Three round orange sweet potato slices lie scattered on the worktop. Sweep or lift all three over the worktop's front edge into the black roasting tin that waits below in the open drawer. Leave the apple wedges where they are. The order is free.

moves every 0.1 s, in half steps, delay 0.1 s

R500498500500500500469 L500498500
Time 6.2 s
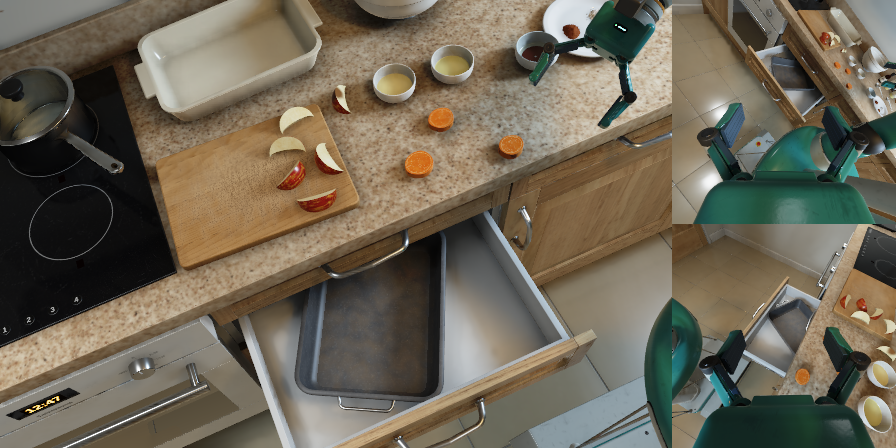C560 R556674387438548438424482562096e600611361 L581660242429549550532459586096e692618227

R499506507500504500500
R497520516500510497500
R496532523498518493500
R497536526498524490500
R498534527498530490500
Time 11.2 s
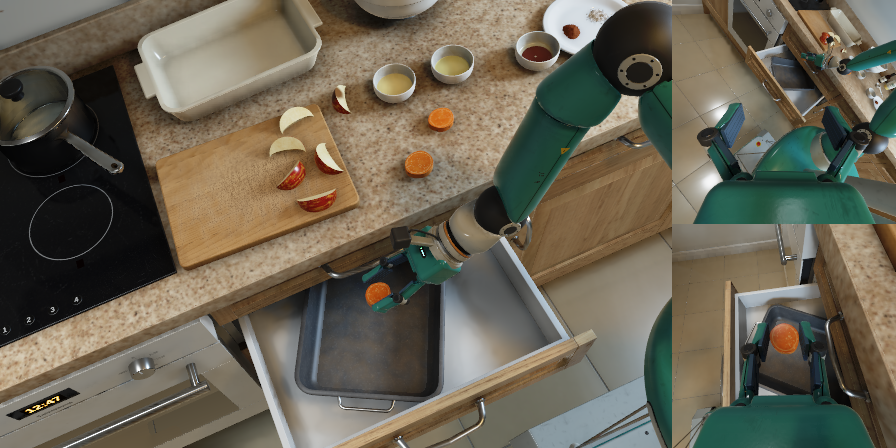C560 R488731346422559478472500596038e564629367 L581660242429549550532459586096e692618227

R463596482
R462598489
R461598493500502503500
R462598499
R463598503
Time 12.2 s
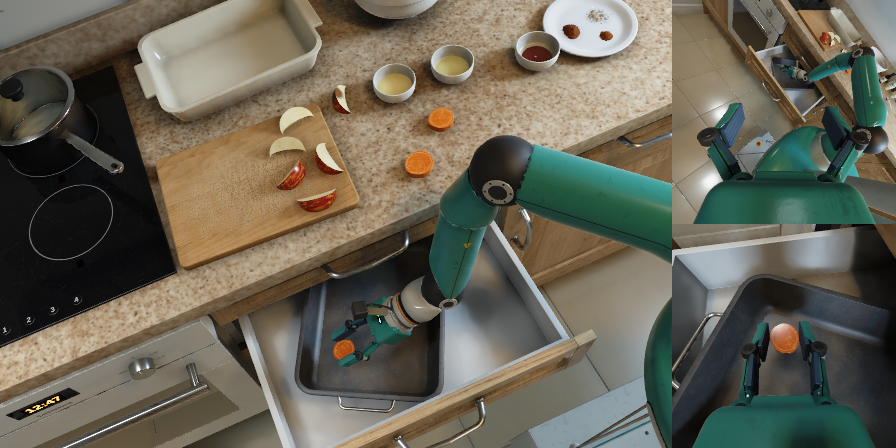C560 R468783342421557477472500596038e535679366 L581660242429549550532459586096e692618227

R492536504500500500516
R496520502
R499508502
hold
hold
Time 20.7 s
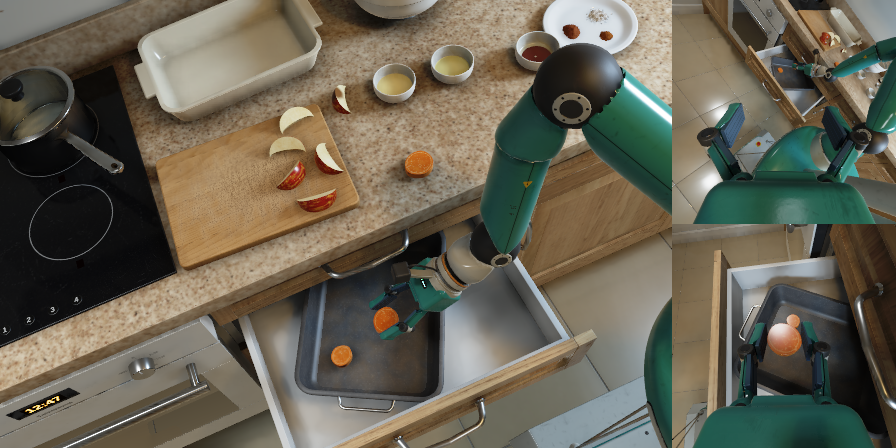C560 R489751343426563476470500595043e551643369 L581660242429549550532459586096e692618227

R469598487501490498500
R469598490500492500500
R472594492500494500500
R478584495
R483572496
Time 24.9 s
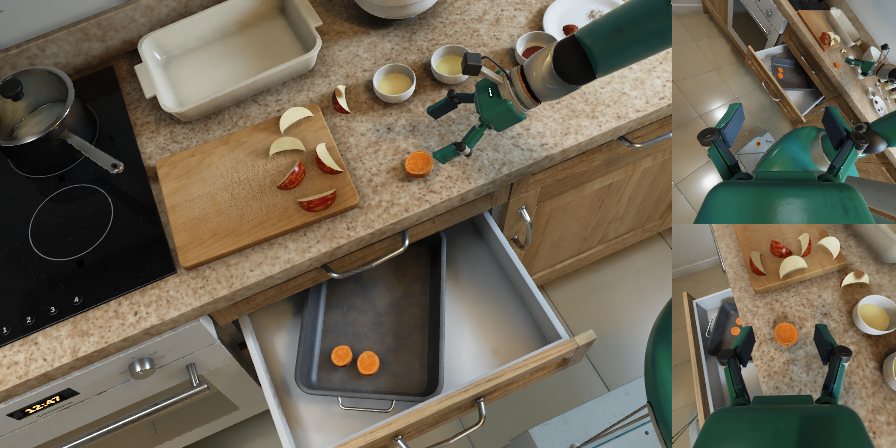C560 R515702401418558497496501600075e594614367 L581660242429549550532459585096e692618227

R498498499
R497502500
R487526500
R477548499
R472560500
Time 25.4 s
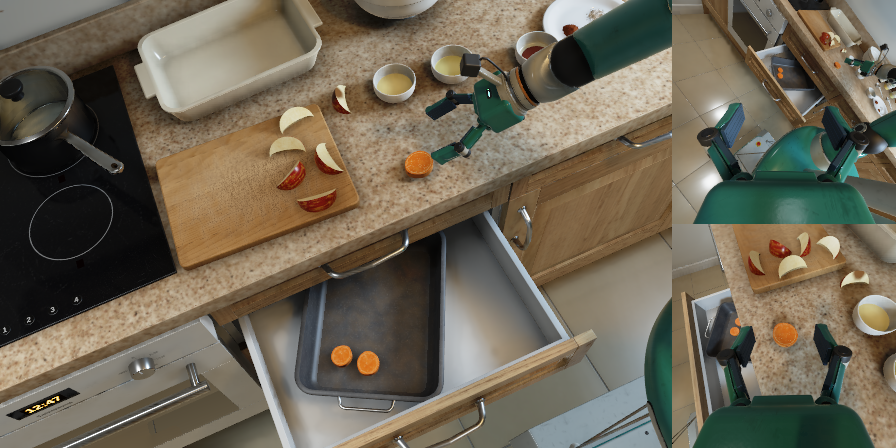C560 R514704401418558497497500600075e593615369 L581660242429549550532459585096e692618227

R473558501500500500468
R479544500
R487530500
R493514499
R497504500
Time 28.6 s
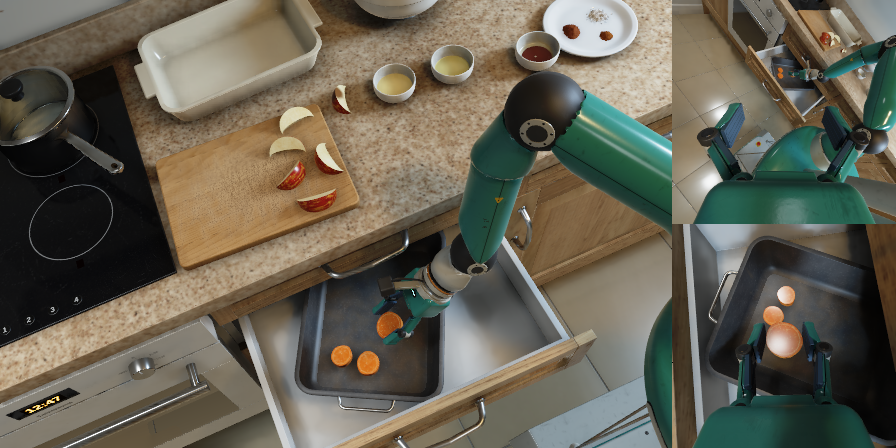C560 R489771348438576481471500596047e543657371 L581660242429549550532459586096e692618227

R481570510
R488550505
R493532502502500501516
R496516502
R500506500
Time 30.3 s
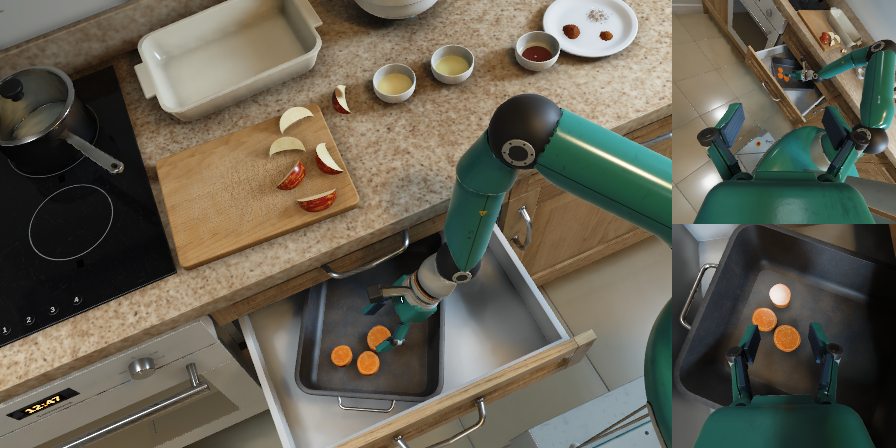C560 R485775349438576481471500596063e541662371 L581660242429549550532459586096e691618227

R522404477494492516500
R525406474493492518500
R526406472493492518500
R527410471494492516500
R527420471493494515500
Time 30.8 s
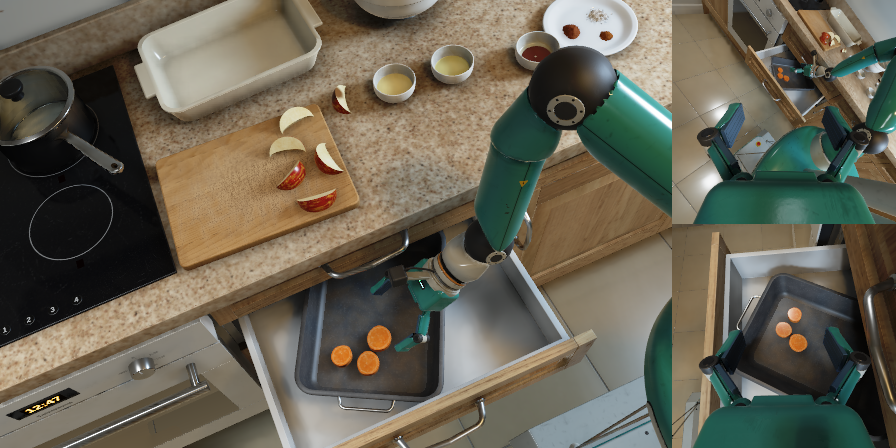C560 R491750343429566474465500594096e551643370 L581660242429549550532459585096e691618227

R525430474494494513500
R518444479495496509500
R513460485
R508478491499498502500
hold
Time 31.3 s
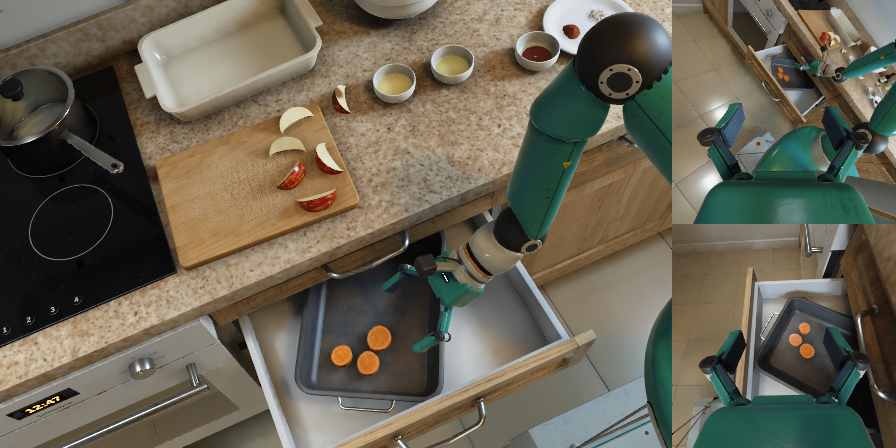C560 R497733337425558468462500592096e560632367 L581660242429549550532459585096e691618227

hold
hold
hold
hold
hold
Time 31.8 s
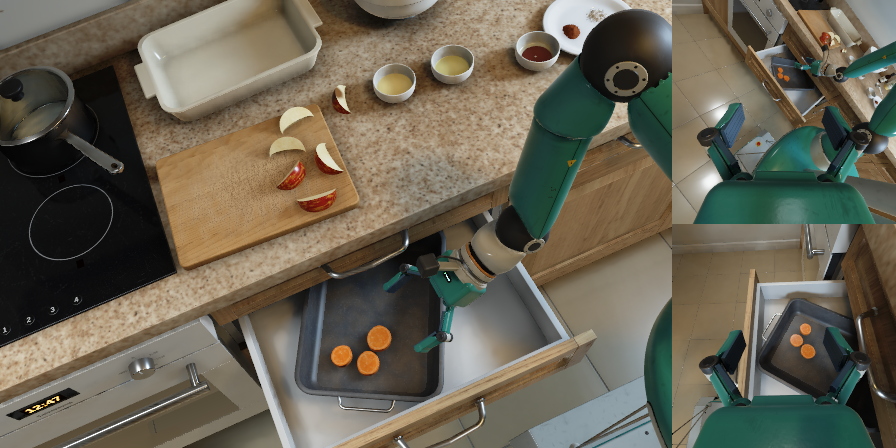C560 R497733336425557468461500592096e561631367 L581660242429549550532459586096e692618227

hold
hold
hold
hold
hold
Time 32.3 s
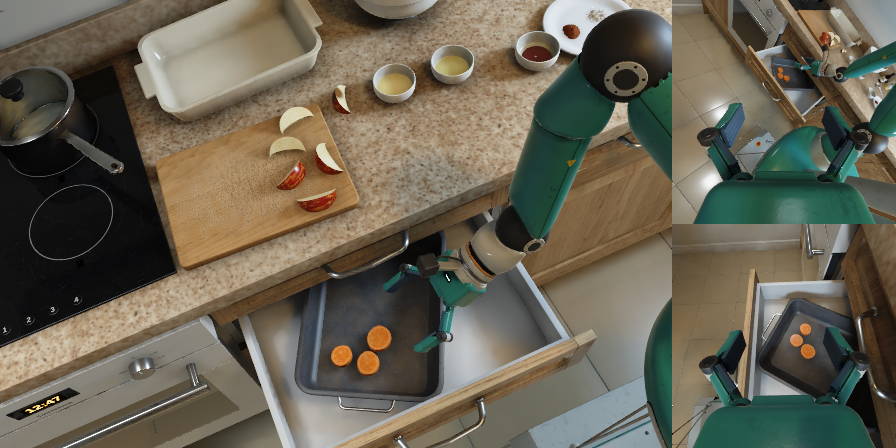C560 R497733336425557468461500592096e561631367 L581660242429549550532459586096e692618227

hold
hold
hold
hold
hold
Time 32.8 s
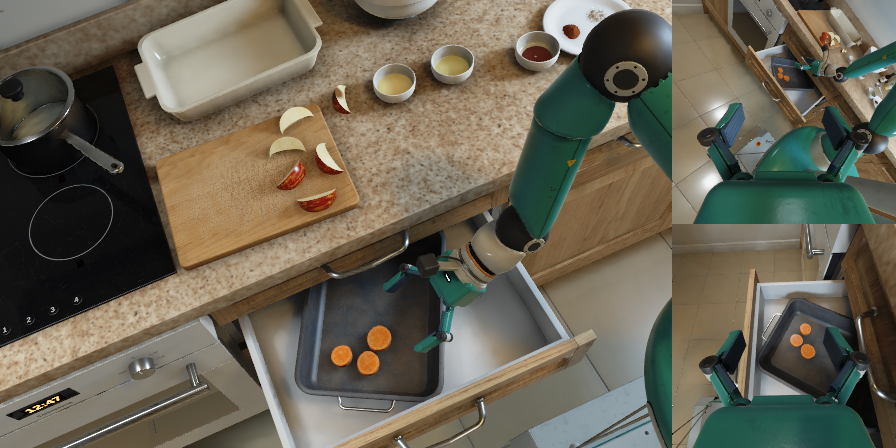C560 R497733336425557468461500592096e561631367 L581660242429549550532459586096e692618227

done
